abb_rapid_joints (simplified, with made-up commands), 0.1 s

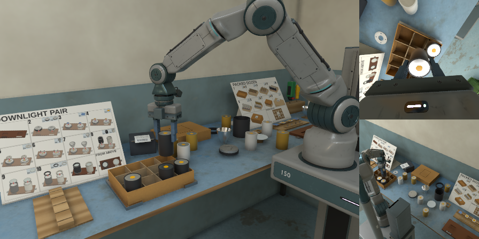R joints 16 37 -39 96 27 57 87, 449 -363 170, 0 1 -100, -48 88 1, 54. Torso joints 519. Base. Camera 862 371 469, -52 -81 -27, -84 55 -3
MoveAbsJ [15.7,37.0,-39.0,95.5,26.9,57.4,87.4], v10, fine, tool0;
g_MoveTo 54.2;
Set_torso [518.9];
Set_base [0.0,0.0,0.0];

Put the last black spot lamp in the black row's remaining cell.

MoveAbsJ [12.1,39.9,-38.0,90.3,27.4,59.7,92.9], v300, fine, tool0;
g_MoveTo 44.2;
